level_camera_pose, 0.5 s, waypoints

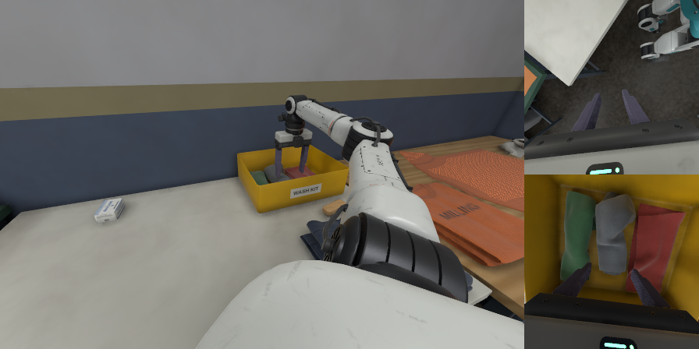R 112 366 699, -2 100 5, 94 0 34, 94. L -398 239 -258, -10 98 15, 91 15 -40, 51. Base. Head -66 29. Camera 461, 0 48 88, 100 0 0
R528591425498600505594500534094 L401560185490598515591515460051 B500500500 E500500

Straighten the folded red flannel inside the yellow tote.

R528610427498600505594500534094 L401560186
